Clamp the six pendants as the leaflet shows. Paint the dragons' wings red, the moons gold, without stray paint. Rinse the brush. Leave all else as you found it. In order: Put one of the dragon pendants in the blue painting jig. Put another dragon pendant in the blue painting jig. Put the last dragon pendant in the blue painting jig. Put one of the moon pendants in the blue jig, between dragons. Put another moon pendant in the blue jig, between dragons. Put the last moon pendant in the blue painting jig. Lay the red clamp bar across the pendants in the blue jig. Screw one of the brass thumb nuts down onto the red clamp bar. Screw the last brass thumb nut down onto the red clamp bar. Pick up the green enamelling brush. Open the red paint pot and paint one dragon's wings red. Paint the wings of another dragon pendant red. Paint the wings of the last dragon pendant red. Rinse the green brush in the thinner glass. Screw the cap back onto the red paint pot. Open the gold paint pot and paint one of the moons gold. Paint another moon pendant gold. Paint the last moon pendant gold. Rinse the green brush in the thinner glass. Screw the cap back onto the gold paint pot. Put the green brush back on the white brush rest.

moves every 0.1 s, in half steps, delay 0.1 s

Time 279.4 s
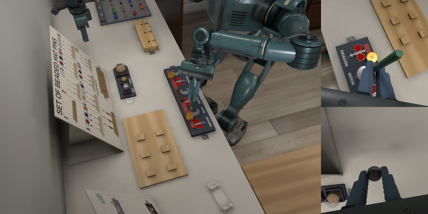C551 R414683502500600500464500593024e458637561 L522686413483581444404500530007e598633410

L496502513
L497502503
L499502491
L500502481
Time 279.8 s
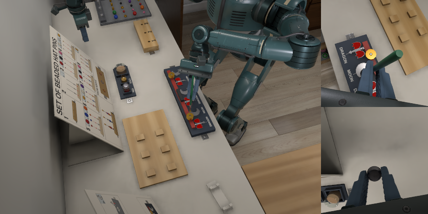C551 R414683502500600500464500593024e458637561 L521686415483581444404500529007e596632411

L505502478
L508502480
L512502483
L513502485
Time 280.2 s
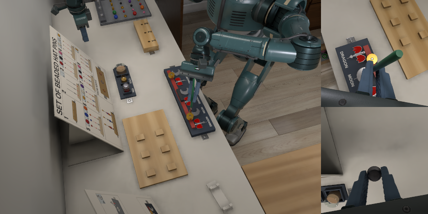C551 R414683502500600500464500593024e458637561 L522686411482581444404500530007e599633410

L507502492
L501502498
R500500500 L496502501
hold
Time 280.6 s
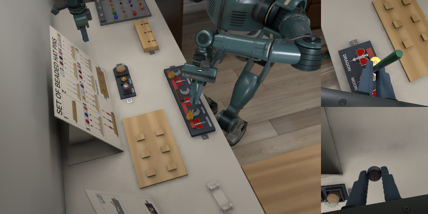C551 R415683502500600500464500593024e458637561 L524686410483581444404500530007e601633409

L505502497
L510502495
L503502497
L491502501
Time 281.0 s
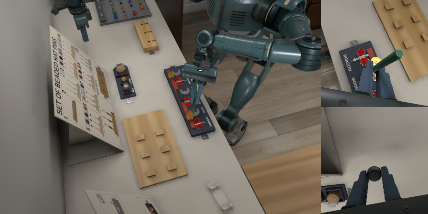C551 R414683502500600500464500593024e458637561 L524686409482581444405499530007e602633409

hold
L496502501
L507502498
L514502496
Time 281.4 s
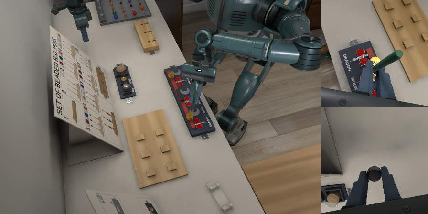C551 R415683502500600500464500593024e458637561 L523686410483581444404501529007e600633410

L521502498e520494498
L524502505
L522502509
L520502510
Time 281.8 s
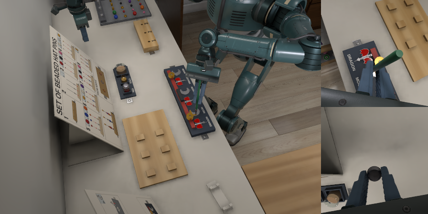C551 R415683502500600500464500593024e458636561 L527686410482581444404500530007e604632409

L514502509
L506502506
L497502497
L494502492
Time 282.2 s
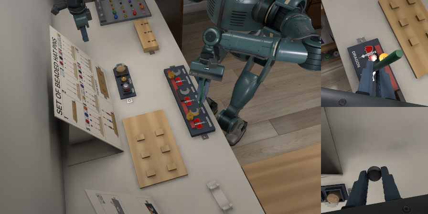C551 R415683502500600500464500593024e458636561 L530686412482581444404499530007e606632409

L499502497
L505502506
L505502504
L503502499
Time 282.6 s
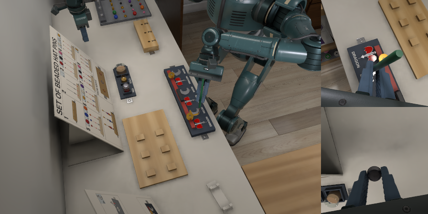C551 R415683502500600500464500593024e458637561 L529686411482581444404500529007e605632409

L499502496
hold
L500502500
L503502505
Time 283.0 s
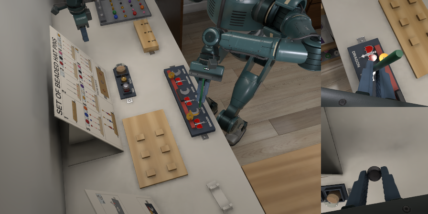C551 R415683502500600500464500593024e458636561 L529686411482581444404500530007e605632409

L502502513
L501502517
L500502513
L498500506
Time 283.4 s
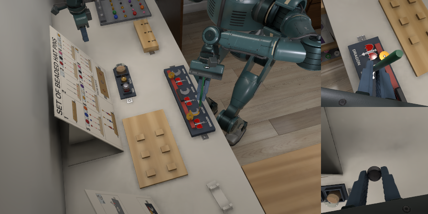C551 R415683502500600500464500593024e458636561 L530686413483581443404500529007e604632409

L499490504
L499478502
L498480499
hold
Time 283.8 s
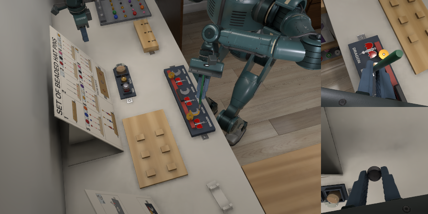C551 R414683502500600500464500593024e458637561 L530684414483581444404500530007e604631409

hold
L500500500
L500496500
L500476500
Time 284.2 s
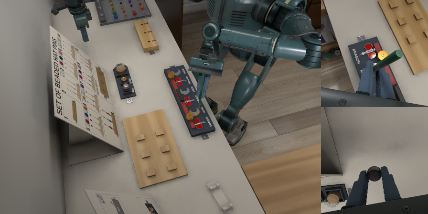C551 R415683502500600500464500593024e458636561 L529683414483581444404500529007e604631409

L495458503500502500500
L467460519500514500500
L434474538498528499500
L411488550498538499500
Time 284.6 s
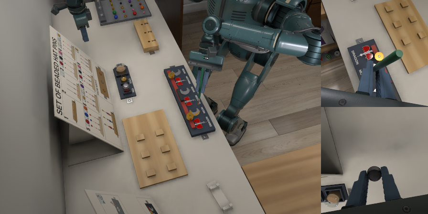C551 R415683502500600500464500593024e458636561 L527677416480581445406500533007e603628411

L402496558499542502500
L399500561501544503500e437498522
L397500560501544503500
L397500560500544500500
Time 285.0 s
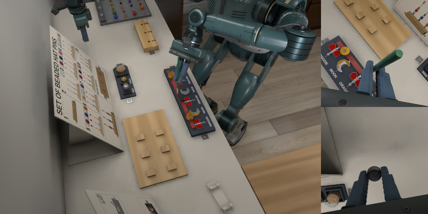C551 R415683502500600500464500593024e458636561 L507675427465581452419500559007e590627415

L397500560500544500500
L399500561499544502500
L401500561499544502500
L401500561499544502500
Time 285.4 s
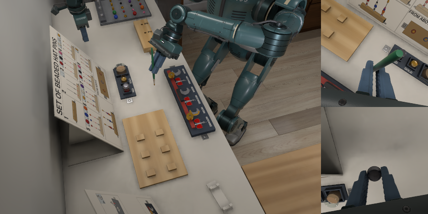C551 R414683502500600500464500593024e458636561 L485675439453581466442500581007e576629421

L399500563500544500500
L401500561501544503500
L409506557501540503500
L438524539499528502500
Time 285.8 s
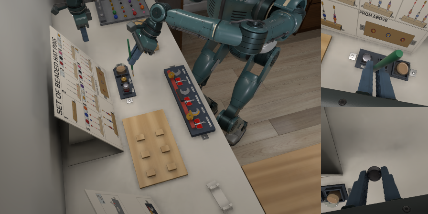C551 R414683502500600500464500593024e458636561 L464675453444581483470500595007e562633430

L469544518499514502500
L491552503
L498548499
L502530501
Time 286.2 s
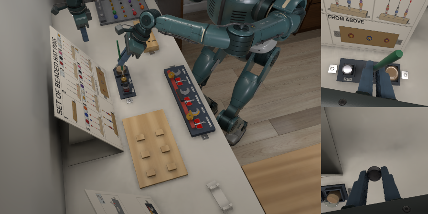C551 R415683502500600500464500593024e458636561 L455683458442580490483500599007e557640434

L502512501
hold
L500500500
L500490500
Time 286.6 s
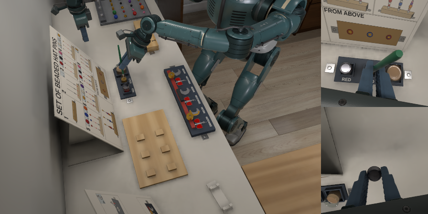C551 R415683502500600500464500593024e458636561 L456687458441580490483500599007e557641434

L500482500
L500476500
L498478499
hold
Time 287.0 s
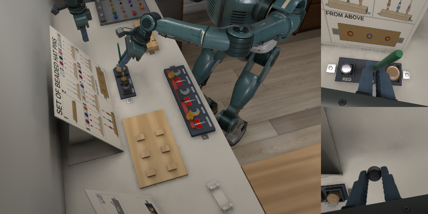C551 R415683502500600500464500593024e458636561 L456684458441580490483500599007e557640434

L500496500
hold
hold
hold
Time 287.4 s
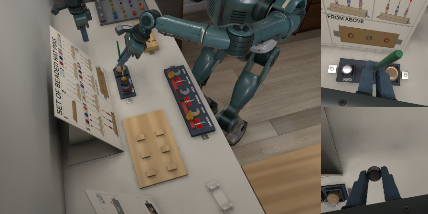C551 R415683502500600500464500593024e458636561 L455682458442580490483500599007e557639434

hold
L503476497
L511456491500496500500
L541462469500480500500
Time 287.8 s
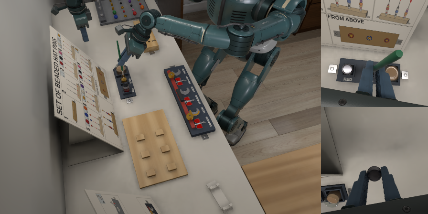C551 R414683502500600500464500593024e458636561 L456680458442581490483500599007e557638434

L574484445501466498500
L590496432501458498500
L595500431500456500500
L597500432500454500500
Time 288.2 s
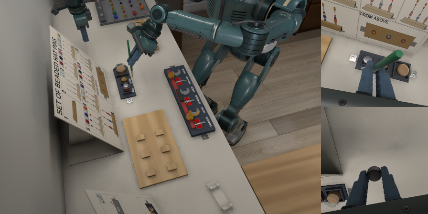C551 R415683502500600500464500593024e458636561 L469675448445581479463499593007e566632427

L597502432501454498500
L597500432501456498500
L597502432501456498500
L599500432501454498500
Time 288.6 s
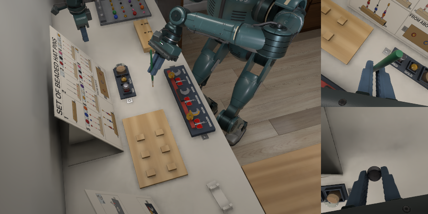C551 R415683502500600500464500593024e458636561 L489675434454581462435499576007e580629419

L599502432499454497500
L601502433499454497500
L598502434500456500500e564494482
L587514441500460500500e557500484
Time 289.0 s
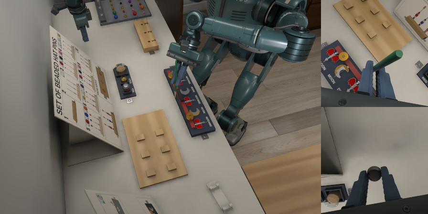C551 R414683502500600500464500593024e458636561 L510675420470581449414500551007e593628413

L572530451501466498500
L541546471501480498500
L514552490
L501540498
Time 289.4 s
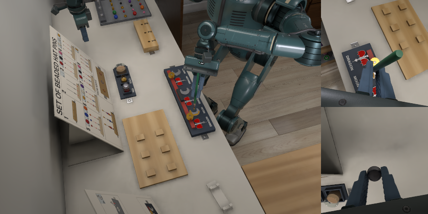C551 R415683502500600500464500593024e458636561 L525681410482581444405500530007e602630410

L498522499
L500508500
hold
hold
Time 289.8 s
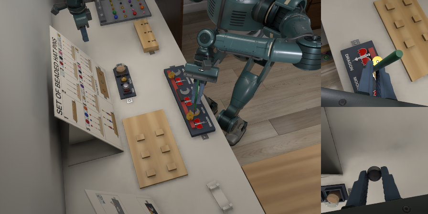C551 R415683502500600500464500593024e458636561 L525686410482581444405500530007e602632409

L496502511
L492502520
L485502521
L486502512
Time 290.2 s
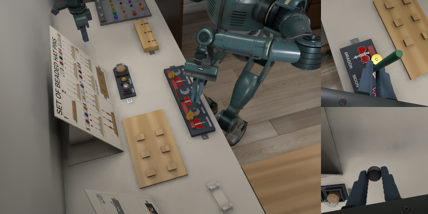C551 R415683502500600500464500593024e458636561 L524686412482581444405500530007e600632410

L497502501
L511502493
L521502488
L523502493
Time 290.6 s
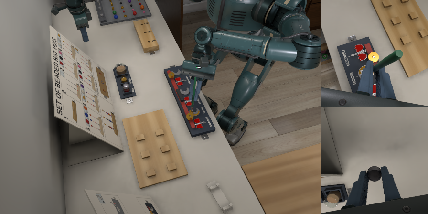C551 R414683502500600500464500593024e458636561 L523686413482581444405499530007e599632410

L523502499
L524502503
L517502512
L509502518
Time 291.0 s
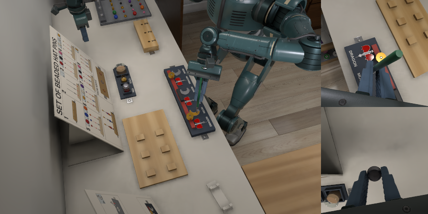C551 R415683502500600500464500593024e458636561 L528686412482581444405499530007e604632409

L499502523
L493502523
L493502515
L497502503
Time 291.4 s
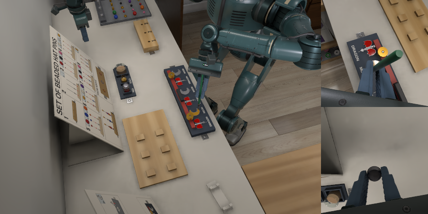C551 R415683502500600500464500593024e458636561 L529686416483581443404500530007e602632409

L499502491
L497502482
L494502477
L492502479
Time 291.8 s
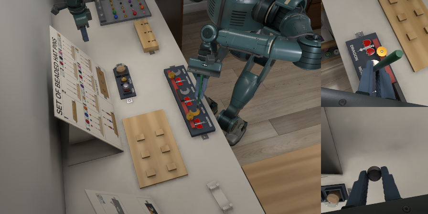C551 R415683502500600500464500593024e458636561 L528686415482581444405500530007e602632409

L496502492
L503502505
L505502510
L503500505
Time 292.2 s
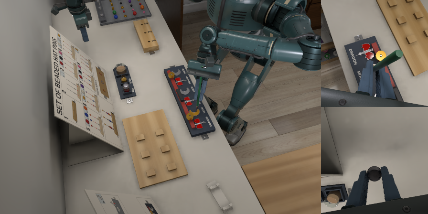C551 R415683502500600500464500593024e458636561 L528686414482580443405500530007e603632409

L501490503
L500478500
L500480500
hold
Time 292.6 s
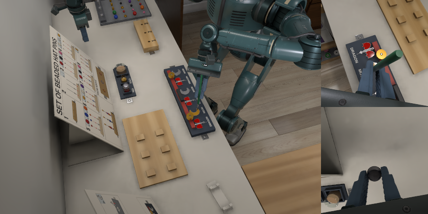C551 R415683502500600500464500593024e458636561 L528684414482581444405500530007e603631409

hold
L500476500
L494456505500502500500
L467458519500514500500e481474513
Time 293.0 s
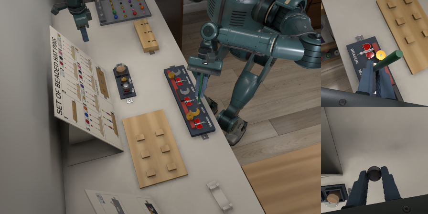C551 R414683502500600500464500593024e458636561 L528682414482581444405500530007e603630410

L436474537498528499500
L413488550498536499500
L405496556500540500500
L400500559501544503500
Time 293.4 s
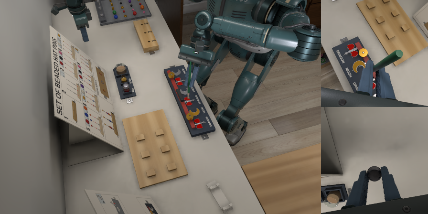C551 R415683502500600500464500593024e458636561 L517675421474581447411501545007e596626413

L400500559499544502500
L399500561499544502500
L399500561500544500500
L399500561500544500500
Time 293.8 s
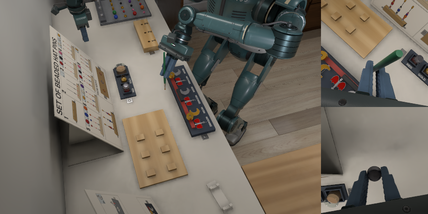C551 R415683502500600500464500593024e458636561 L495675433459581458429501571007e582628418

L399500561499544502500
L401500561501544503500
L403500562501544503500
L403500562499544502500
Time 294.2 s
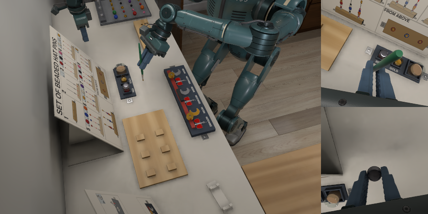C551 R415683502500600500464500593024e458636561 L474675446448581473455500589007e569631425

L409506556500542500500
L440524538500528500500
L472544516499512502500
L492554504499504502500
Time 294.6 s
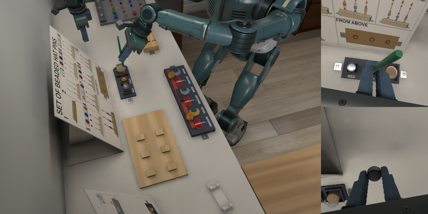C551 R414683502500600500464500593024e458636562 L456677457443581489481500598007e557637435

L498550499
L500530500
L501510498
hold
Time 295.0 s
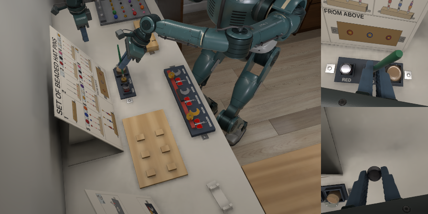C551 R414683502500600500464500593024e458636561 L455687458442581490483500599007e556641434

hold
L500490500
L500482500
L500476500
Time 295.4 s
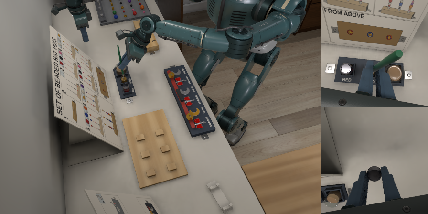C551 R414683502500600500464500593024e458636561 L455686458442581490483500599007e556641434

L500480500
L500486500
hold
hold
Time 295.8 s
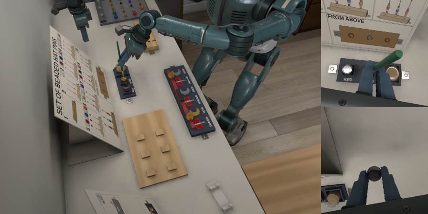C551 R415683502500600500464500593024e458636561 L455682458442581490483500599007e556639435

hold
hold
hold
L502478501
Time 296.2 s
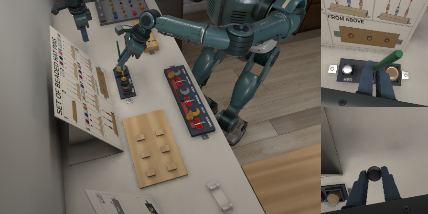C551 R415683502500600500464500593024e458636561 L455682458442581490483500599007e556639435

L509458497502496501500
L540462485500478500500
L575482473500460500500
L596494467500450500500
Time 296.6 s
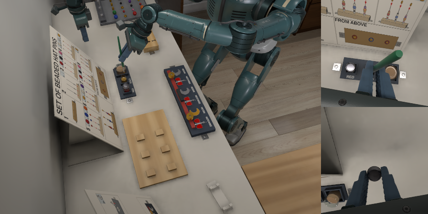C551 R414683502500600500464500593024e458636561 L459676457442581486477500597007e559635433

L601498465500446500500
L602502467501444498500
L604502468501444498500
L606502468501446498500
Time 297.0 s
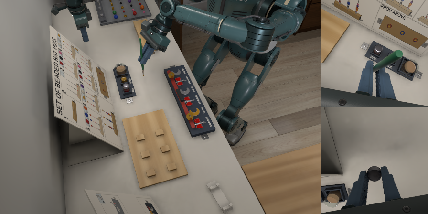C551 R415683502500600500464500593024e458636561 L480675450451580466442499582007e568628426

L607502466501444498500
L607500466501444498500e535474488
L604504470501446498500
L586520474501454498500
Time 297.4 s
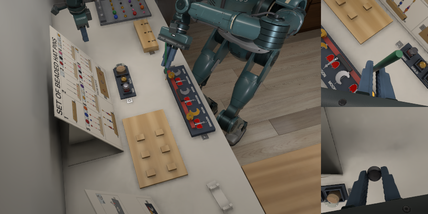C551 R415683502500600500464500593024e458636561 L502675443468581450415499553007e577624423

L560540481501466498500
L527548487499480497500
L504546495
L496532499
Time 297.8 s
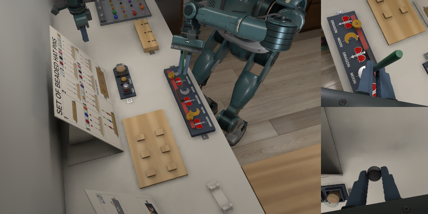C551 R415683502500600500464500593024e458636561 L515682439482581444405500530007e579625420

L498518499
L500508500
hold
hold
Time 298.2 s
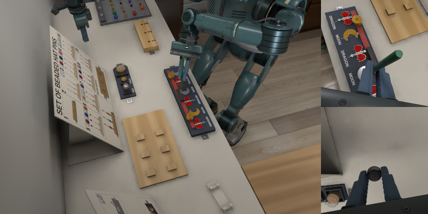C551 R415683502500600500464500593024e458636561 L515686439483581443404500529007e578627420

L497502510
L495502517
L493502515
L497502503502500501500
